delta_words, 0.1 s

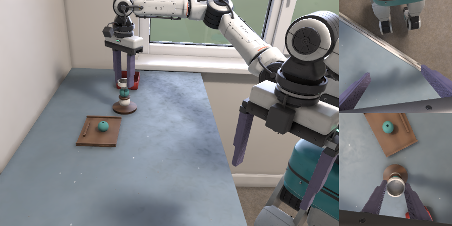R -135 444 947, -1 100 0, -83 -1 55, 45. L 203 361 394, 0 100 0, 68 0 -73, 128. Base. Camera 555, 3 51 86, 100 -6 0

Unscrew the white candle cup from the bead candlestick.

R left 1 down 8 near 1 ccw 22 close 10 L left 1 tipaway 0 B500500500
